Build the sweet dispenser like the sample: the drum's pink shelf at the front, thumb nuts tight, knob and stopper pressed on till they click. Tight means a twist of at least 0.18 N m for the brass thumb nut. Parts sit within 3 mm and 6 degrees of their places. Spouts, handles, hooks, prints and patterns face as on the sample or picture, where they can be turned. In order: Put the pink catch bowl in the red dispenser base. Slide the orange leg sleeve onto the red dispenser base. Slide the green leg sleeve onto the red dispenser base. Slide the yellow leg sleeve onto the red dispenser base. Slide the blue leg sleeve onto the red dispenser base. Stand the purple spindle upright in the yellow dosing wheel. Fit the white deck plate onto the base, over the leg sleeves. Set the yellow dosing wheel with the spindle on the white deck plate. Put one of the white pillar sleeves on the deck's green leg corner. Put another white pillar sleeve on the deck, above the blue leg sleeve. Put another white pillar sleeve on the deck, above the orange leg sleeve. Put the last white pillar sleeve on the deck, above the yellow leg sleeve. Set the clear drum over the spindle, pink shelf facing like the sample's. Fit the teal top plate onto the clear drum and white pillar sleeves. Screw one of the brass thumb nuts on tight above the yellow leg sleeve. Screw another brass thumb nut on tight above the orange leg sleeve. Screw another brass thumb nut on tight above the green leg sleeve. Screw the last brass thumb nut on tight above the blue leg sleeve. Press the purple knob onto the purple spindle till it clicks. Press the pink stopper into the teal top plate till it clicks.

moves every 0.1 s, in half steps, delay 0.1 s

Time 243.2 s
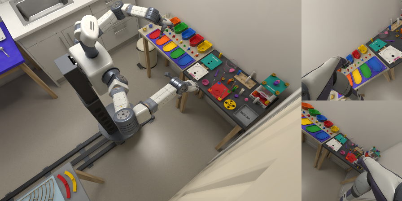C562 R539754398500600500579500561096t515488623i521606624m504606625r487607622l472604602e459697328 L512739510500600500421500439096t515512623i521394624m504394625r487393622l472396602e430714546

hold
R500496500 L500496500
R500486500e500486500 L500486500e500486500
R500472500e500470500 L500472500e500472500
R500460500e500460500 L500460500e500460500
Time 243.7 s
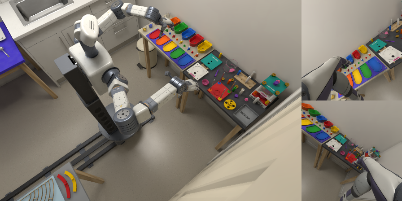C562 R539750398500600500579500561096t515488623i521606624m504606625r487607622l472604602e459694328 L512735510500600500421500439096t515512623i521394624m504394625r487393622l472396602e430711545

R498450500e500458500 L498452500e500454498
R500450500e500458500 L500450500e500454498
R500458500e500460500 L500456500e500460500
R500462500e500460500 L500460500e500460500
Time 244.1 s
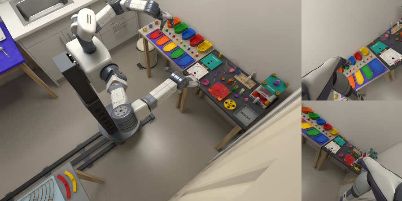C562 R539739398500600500579500561096t515488623i521606624m504606625r487607622l472604602e459685328 L512724510500600500421500439096t515512623i521394624m504394625r487393622l472396602e430701545

R500460500e500460500 L500460500e500460500
R500460500e500460500 L500460500e500460500
R500460500e500460500 L500460500e500460500
R500462500e500460500 L500462500e500460500
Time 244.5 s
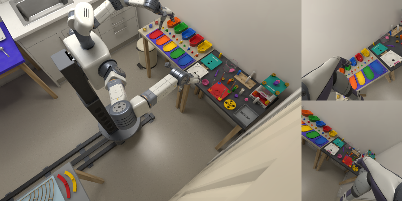C562 R539731398500600500579500561096t515488623i521606624m504606625r487607622l472604602e459676328 L512716510500600500421500439096t515512623i521394624m504394625r487393622l472396602e430693545

R500462500e500462500 L500462500e500462500
R500462500e500462500 L500462500e500462500
R500462500e500460500 L500462500e500462500
R500464500e500460500 L500464500e500462500
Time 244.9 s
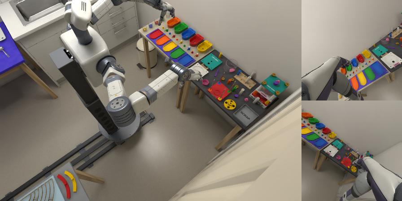C562 R539723398500600500579500561096t515488623i521606624m504606625r487607622l472604602e459667328 L512708510500600500421500439096t515512623i521394624m504394625r487393622l472396602e430684545

R500472500e502462500 L500472500e500466502
R500484500e502474500 L500484500e500478502
hold
hold
